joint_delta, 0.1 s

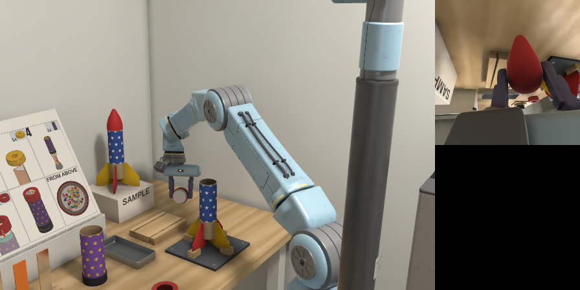R joints 22 52 -4 67 -14 89 7, 623 -217 75, -15 23 -96, -89 -46 3, 43. Torso joints 455. Camera -258 825 660, 54 -78 -30, -82 -57 1

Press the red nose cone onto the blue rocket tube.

R456433461584498415580497
